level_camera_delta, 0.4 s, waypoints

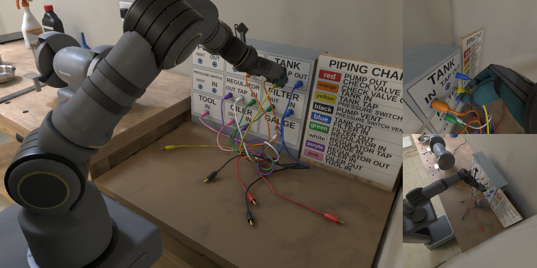R 197 314 781, 40 74 54, 81 0 -59, 3, tips 16 27 104, 13 48 106, 5 38 52. Base. Camera 550, 0 51 86, 100 1 0

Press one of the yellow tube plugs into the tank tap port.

R508500511499498501497t500510497i502489496m500500501 B500500500
